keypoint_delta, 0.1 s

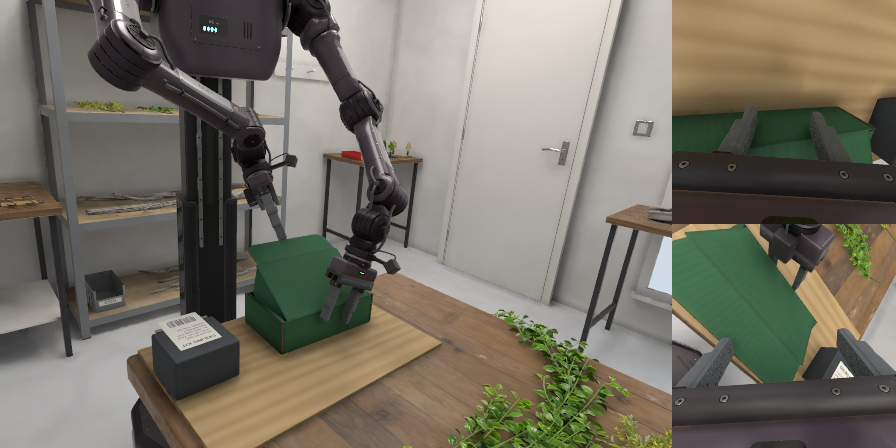R -110 296 918, 43 76 -49, -1 -53 -84, 110. L 33 449 813, -30 91 -28, -68 -41 -61, 55. Base. Camera 517, 2 29 96, 100 -7 0

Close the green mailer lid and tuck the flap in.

R500515501512494484502482493 L497502502503502503496498499 B500500500
